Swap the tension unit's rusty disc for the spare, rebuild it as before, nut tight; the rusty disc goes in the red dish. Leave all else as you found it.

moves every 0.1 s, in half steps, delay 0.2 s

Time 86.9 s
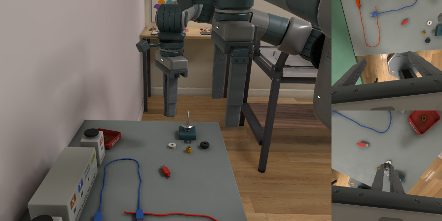C522 R509587456499600500466500594016e536518540 L532557390500600500497500600128e568509316

R555512577
R537522550
R520526525
R508522510
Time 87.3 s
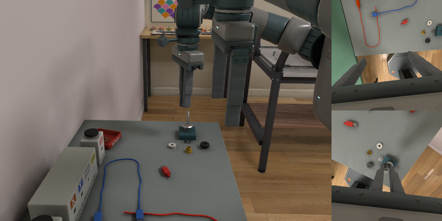C522 R520588472499600499466500594016e543518555 L532557390500600500497500600128e568509316

hold
hold
hold
hold
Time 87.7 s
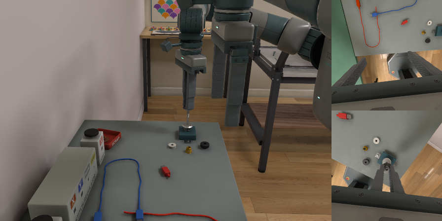C522 R521591473500600500466500594016e543519556 L531557390500600500497500600128e568509316

hold
hold
R501500498
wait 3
R502498501
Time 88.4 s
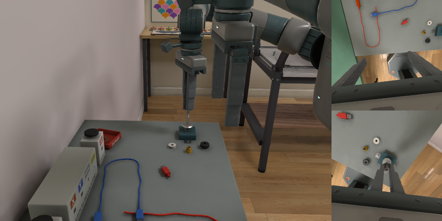C522 R521592473500600500466500594016e542520555 L532557390500600500497500600128e568509316

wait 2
R502500501
R502504501
R502510501
R502516501
R502528501
R502542501
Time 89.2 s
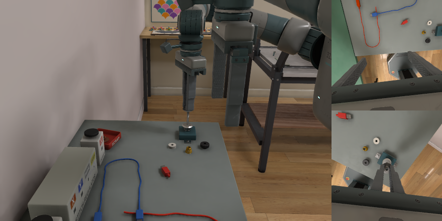C522 R521593473500600500466500594016e542521555 L532557390500600500497500600128e568509316

R503552502
R503554502e492526497
R502542501e494522498
R503530499
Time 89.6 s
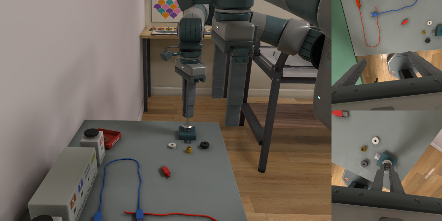C522 R521600473500600500466500594016e541525556 L532557390500600500497500600128e568509316

R503514499
hold
R502500501
hold
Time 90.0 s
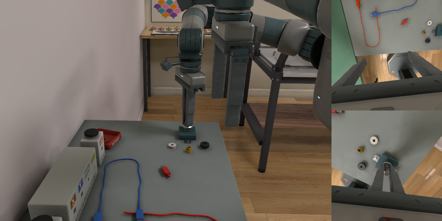C522 R521605473500600500466500594016e540527555 L532557390500600500497500600128e568509316

hold
R502498501500500500512
hold
hold
hold
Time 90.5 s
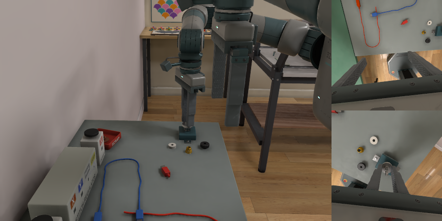C522 R521605473500600500466500594028e541527555 L532557390500600500497500600128e568509316

R502494501
R502484501
R502470501
R502456501
R502448501
R500444500
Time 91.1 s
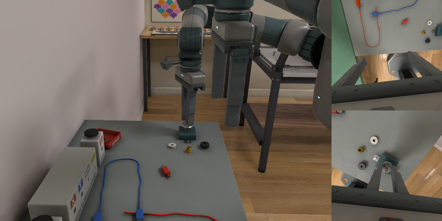C522 R521603473500600500466500594028e541525556 L531557390500600500497500600128e568509316

R495446490500500500512
R483450475
R466466449e479480444
R448490426e467492419
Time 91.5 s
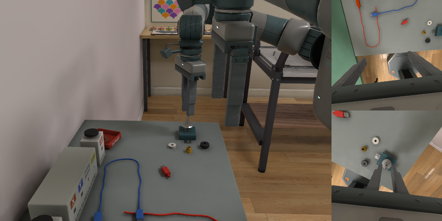C522 R521593473500600500466500594040e541521554 L532557390500600500497500600128e568509316

R441524414
R445560419
R461586443
R478594469
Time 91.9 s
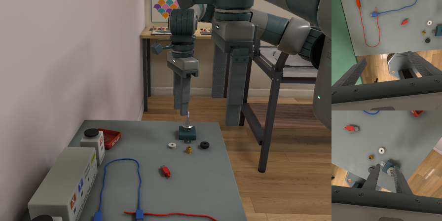C522 R512593460500600500466500594040e535521540 L532557390500600500497500600128e568509316

R493584488
R499564497
R502538501
R502518501
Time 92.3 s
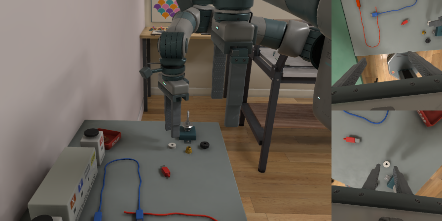C522 R508608454500600500466500594040e532530535 L531557390500600500497500600128e568509316

hold
hold
hold
R503508502
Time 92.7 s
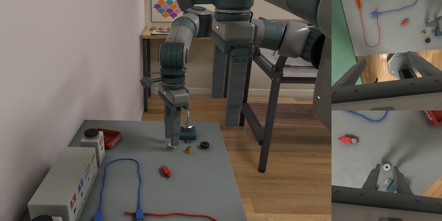C522 R508612454500600500466500594040e532532535 L532557390500600500497500600128e568509316

R503518502
R503526502e498510496
R501526503e498510496
R502516501e498508496
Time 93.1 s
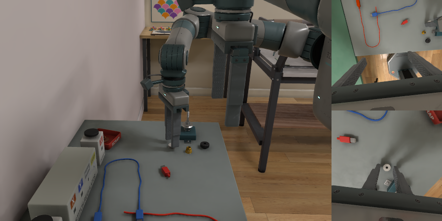C522 R508614454500600500466500594040e532533535 L532557390500600500497500600128e568509316

hold
hold
R502498501500500500478
hold
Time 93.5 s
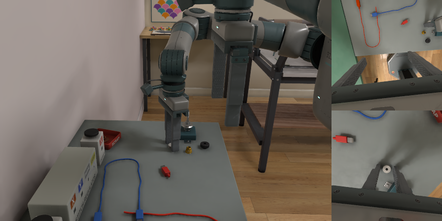C522 R508617454500600500466500594040e532534535 L532557390500600500497500600128e568509316

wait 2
R502496501
R502486501
R502468501
R501442503
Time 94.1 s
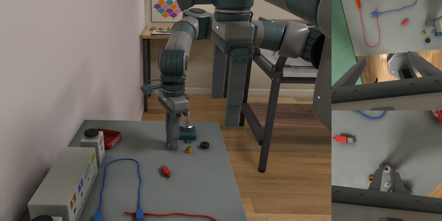C522 R508616454500600500466500594022e532534535 L532557390500600500497500600128e568509316

R502418504
R506396509
R514384519
R530392541e528438542
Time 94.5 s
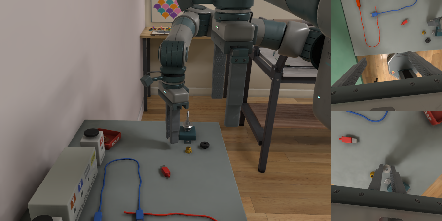C522 R508607455500600500466500594022e533527536 L532557390500600500497500600128e568509316

R548414565
R561448583
R563478586
R548506569
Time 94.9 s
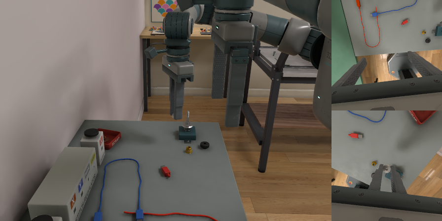C522 R513589462499600500466500594022e539518546 L532557389500600500497500600128e568509316

R533524545
R517526521
R509522508
hold
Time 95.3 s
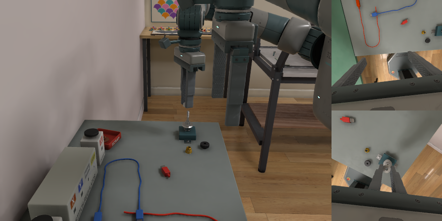C522 R521590473500600500466500594022e542520555 L532557390500600500497500600128e568509316

hold
hold
hold
R502502501
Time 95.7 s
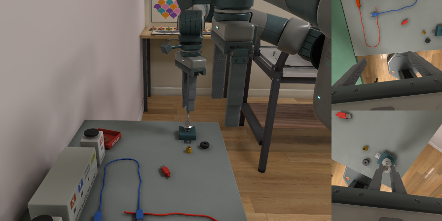C522 R521592473500600500466500594022e542520556 L532557390500600500497500600128e568509316

R502506501
R503512499
R503516499
R503524499
R502530501e496514499
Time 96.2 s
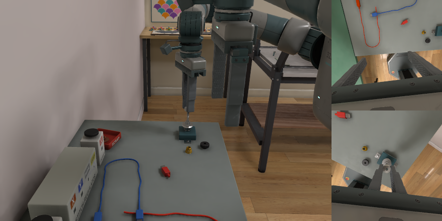C522 R521594473500600500466500594022e542521556 L532557390500600500497500600128e568509316

R502536501
R500534500499500502500
R502530501
R502524501
